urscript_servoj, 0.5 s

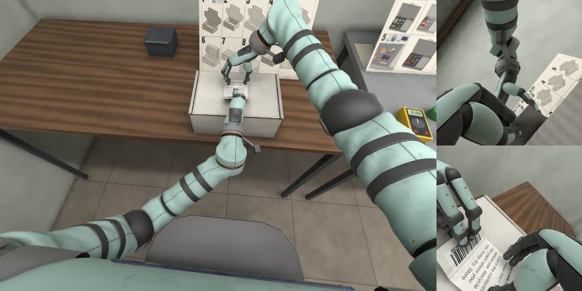R joints 77 10 -22 37 102 -103 -31, 600 -2 136, -7 -1 -100, -1 100 -1, 40, tips 13 13 105, 18 66 106, 4 66 106. L joints 21 0 -42 96 -65 -58 90, 530 -7 134, 88 5 -47, -47 5 -88, 0, tips 12 -34 103, 17 -42 105, 3 -42 105. Torso joints 242. Base. Head 6 54. Camera 129 7 568, 47 6 -88, 10 -100 -1
servoj([1.3366, 0.1781, -0.3851, 0.6493, 1.7721, -1.7949, -0.5454]) # right
rq_move(127) # right
set_thumb([0.013, 0.013, 0.105]) # right
set_index([0.018, 0.066, 0.106]) # right
set_middle([0.004, 0.066, 0.106]) # right
servoj([0.3625, 0.0047, -0.7312, 1.6771, -1.1314, -1.0084, 1.5661]) # left
rq_move(255) # left
set_thumb([0.012, -0.034, 0.103]) # left
set_index([0.017, -0.042, 0.105]) # left
set_middle([0.003, -0.042, 0.105]) # left
set_torso([0.242])
set_base([0.000, 0.000, 0.0000])
set_head([0.0982, 0.9487])

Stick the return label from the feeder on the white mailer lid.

servoj([1.3353, 0.1791, -0.3852, 0.6517, 1.7720, -1.7947, -0.5443]) # right
rq_move(126) # right
set_thumb([0.013, 0.012, 0.104]) # right
servoj([0.3639, 0.0016, -0.7318, 1.6737, -1.1329, -1.0092, 1.5674]) # left
set_thumb([0.012, -0.042, 0.100]) # left
set_index([0.017, -0.036, 0.102]) # left
set_middle([0.003, -0.039, 0.104]) # left
